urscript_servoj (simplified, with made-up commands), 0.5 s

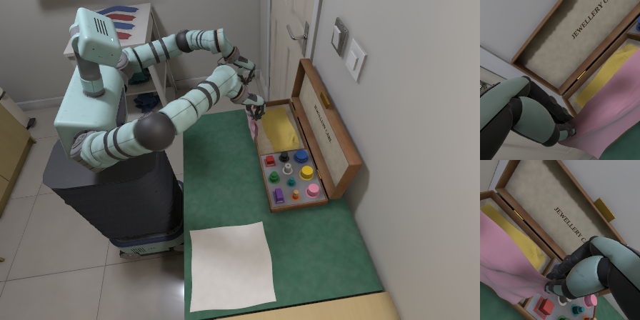R joints 135 55 -106 93 -113 71 -131, 637 -103 198, -1 0 -100, 100 0 -1, 0, tips 12 31 105, 18 41 105, 4 41 106. L joints 97 47 -49 92 96 -116 96, 638 98 197, -1 0 -100, -100 1 1, 0, tips 12 -27 104, 17 -37 104, 4 -39 105. Torso joints 127. Base. Camera 536 -803 883, 2 60 -80, 99 -13 -7
right: servoj([2.3572, 0.9667, -1.8512, 1.6243, -1.9699, 1.2336, -2.2803])
right: rq_move(255)
right: set_thumb([0.012, 0.031, 0.105])
right: set_index([0.018, 0.041, 0.105])
right: set_middle([0.004, 0.041, 0.106])
left: servoj([1.7013, 0.8145, -0.8474, 1.6022, 1.6746, -2.0174, 1.6809])
left: rq_move(255)
left: set_thumb([0.012, -0.027, 0.104])
left: set_index([0.017, -0.037, 0.104])
left: set_middle([0.004, -0.039, 0.105])
set_torso([0.127])
set_base([0.000, 0.000, 0.0000])

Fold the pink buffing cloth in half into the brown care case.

right: servoj([2.2594, 0.8037, -1.8168, 1.2185, -1.8606, 1.1948, -2.5287])
right: set_thumb([0.014, 0.047, 0.100])
right: set_index([0.017, 0.032, 0.101])
right: set_middle([0.004, 0.036, 0.104])
left: servoj([1.7520, 0.6607, -0.8164, 1.1992, 1.4994, -1.8447, 1.3589])
left: set_thumb([0.014, -0.041, 0.100])
left: set_index([0.016, -0.030, 0.100])
left: set_middle([0.004, -0.035, 0.103])
